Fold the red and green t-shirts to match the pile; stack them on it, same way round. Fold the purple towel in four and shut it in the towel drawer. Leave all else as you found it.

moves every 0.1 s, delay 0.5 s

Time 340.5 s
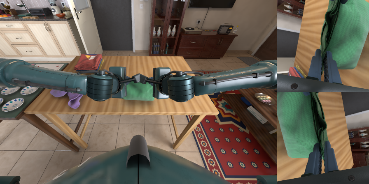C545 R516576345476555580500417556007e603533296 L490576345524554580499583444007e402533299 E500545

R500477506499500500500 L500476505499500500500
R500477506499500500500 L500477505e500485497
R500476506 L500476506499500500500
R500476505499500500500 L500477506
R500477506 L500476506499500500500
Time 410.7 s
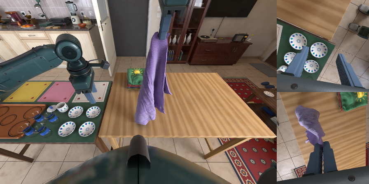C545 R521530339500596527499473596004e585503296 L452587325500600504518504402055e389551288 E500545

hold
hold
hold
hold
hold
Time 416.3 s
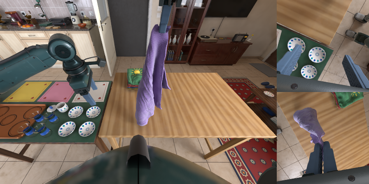C545 R521525341500596528519472594004e583501295 L453587325511599505520503402081e385552284 E500545

R501498502500513505500 L502501500502499493500
R500498502500513504500 L502501501502499492500
R500499503501514504500 L502501501503498492500
R500499502501514505500 L502501500503498493500
R500499502501514505500 L502501500502498493500
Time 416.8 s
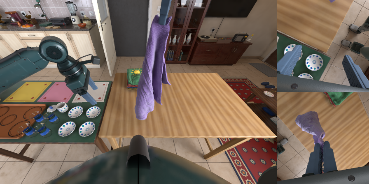C545 R520521343500596530542473587004e581496293 L453587326525597507524501403081e382554279 E500545

R500498502500513505500 L502500501502498492500
R500498503500513504500 L502501501502499492500
R499499502500514504500 L502501501502499492500
R500499502501514505500 L502501500502498493500
R500499502501514505500 L502500500502498493500
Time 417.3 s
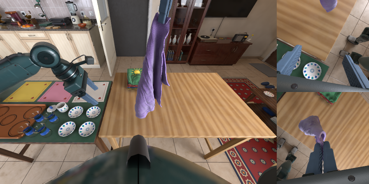C545 R520520344499595531564477573004e581496292 L455587326537592512527502404081e378555273 E500545

R500498503500513505500e499496498 L502500500502499493500
R499498503500513504500 L501501501502499492500
R500498502501514504500 L501501501502498492500
R500499502501514504500 L501500501502498492500
R501499502501514505500 L502500501503498493500
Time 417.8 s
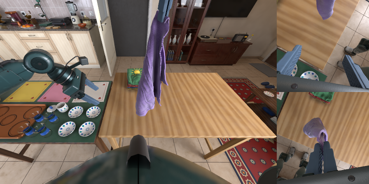C545 R520519346499595531582482555004e580495292 L456588327549586516530501405081e375556267 E500545

R500499502500513505500 L502500500503498493500
R500498502500513505500 L502500500502498493500
R499498502500513504500 L501500500502499493500
R500499502501508502500 L500500501501499495500
R500499501501503501500
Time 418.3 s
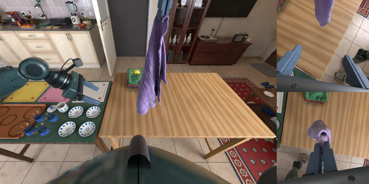C545 R520519347500595532593488535004e580494292 L456588327559578521533500405081e373556262 E500545

L500500500500500500500
hold
R500500500
L500500500
R500500500500504501500 L501500500501500498500
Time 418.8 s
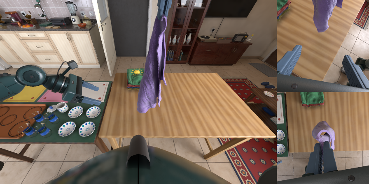C545 R520518348500595533598494517004e579494292 L457588327566570525535500406081e371555257 E500545

R500500501500510503500 L502500501502499496500
R500500501500514505500e499497497 L502501501502499495500
R500500501500515506500 L501501500502499495500
R500500501500514505500 L502500500502499494500
R500499501500514505500 L502500500502499494500
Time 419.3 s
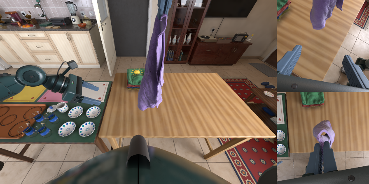C545 R520518348500595533599495515004e579494292 L457588327567570525535500406081e371555257 E500545

R500500501500514505500 L502501501503500494500
R500500501500514505500 L502501501503500495500
R500500502500514505500 L502500501502499495500
R500499502500514505500 L502500500502499494500
R500500501500514505500 L502500500503499494500
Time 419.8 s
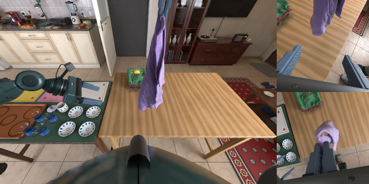C545 R520518348500595533599504489004e578493291 L458588328573562529537500407081e370555254 E500545

R500500501501515505500 L502501500503499495500
R500500501501515505500e500496497 L502501500502499495500
R500499501500514505500 L502500501502499494500
R500499501500514505500 L501500501502499494500
R500500501500514505500 L501501500502499494500
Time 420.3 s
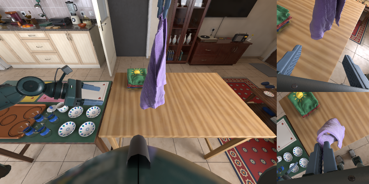C545 R520518349500595533593513465004e578493291 L459588328578553533538501408081e369555251 E500545

R500500502500514505500 L502501500503499494500
R500500501500514505500 L502500500503499495500
R500500501500514505500 L502500500502500495500
R500500501500514505500 L502500501502500494500
R500500501500514506500e499496497 L502500501502499494500
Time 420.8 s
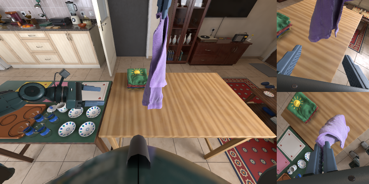C545 R520518350500594533579521442004e578492290 L460589328583543536540500408081e369556249 E500545

R499500501500514505500 L501500500502499495500
R500499501501514505500 L501500500503499495500
R500499501501514505500 L501500501503499494500
R501500502500514505500 L502501500502499494500
R500500502500514505500 L502500500502499495500
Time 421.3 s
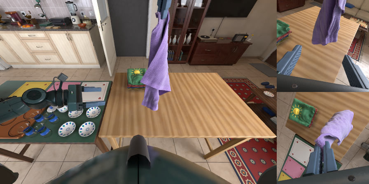C545 R520518351499594533559527424004e578491290 L461589328586533539541500409081e369559247 E500545

R500500501500510504500 L501500500502499496500
R500499500500505502500
hold
R500500500
hold
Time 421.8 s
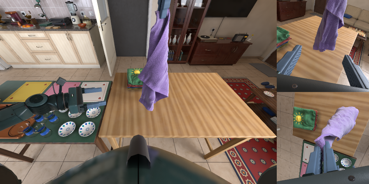C545 R520518351500594534535532412004e577490289 L462589328588523542543500410081e370563245 E500545

hold
hold
hold
hold
hold
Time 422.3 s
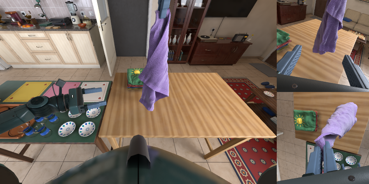C545 R520518351500594534531532411004e577490289 L462589328588520542543500410081e370564245 E500545

hold
hold
hold
hold
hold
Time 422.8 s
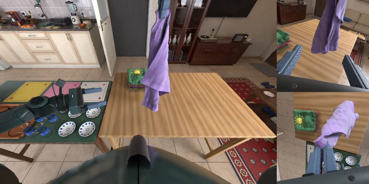C545 R520518351499594534531532411004e577490289 L462589328588521542543500410081e370564245 E500545

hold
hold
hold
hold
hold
